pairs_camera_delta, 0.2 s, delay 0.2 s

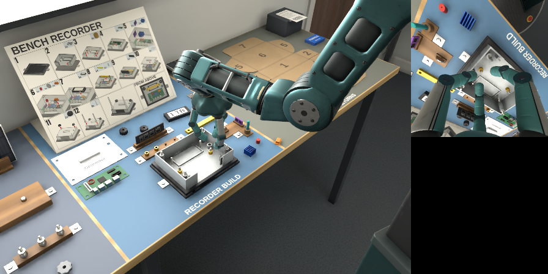R 17 -2 953, 2 77 64, -61 51 -60, 28, tips 0 -14 152, 28 16 153, -17 10 152. Base. Camera 1486, 1 -76 -65

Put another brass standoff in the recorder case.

position x=-6 y=-1 z=-1 rotation rx=+0.0 ry=-2.5 rz=-2.1 grip=+2 thumb thumb_x=+0 thumb_y=-2 thumb_z=+1 index index_x=+0 index_y=+0 index_z=+0 middle middle_x=+0 middle_y=+0 middle_z=+0
